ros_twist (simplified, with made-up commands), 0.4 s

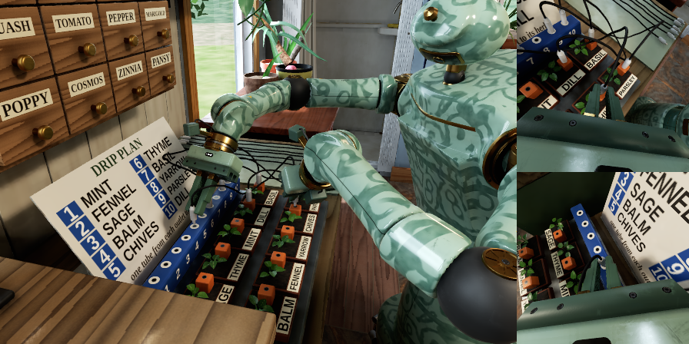R 725 83 79, 39 57 -73, 82 -57 -1, 12. L 514 42 76, 13 -67 -73, -98 -19 0, 12. Base. Camera 642 714 463, -6 -90 -44, -100 7 -1

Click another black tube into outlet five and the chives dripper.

right_twist: {linear: {x: -0.002, y: 0.002, z: -0.020}, angular: {x: 0.00, y: 0.00, z: 0.00}}
right_gripper: {position: 0.000}
left_twist: {linear: {x: -0.001, y: 0.000, z: -0.022}, angular: {x: 0.00, y: 0.00, z: 0.00}}
left_gripper: {position: 0.000}
cmd_vel: {linear: {x: 0.000, y: 0.000}, angular: {z: 0.000}}
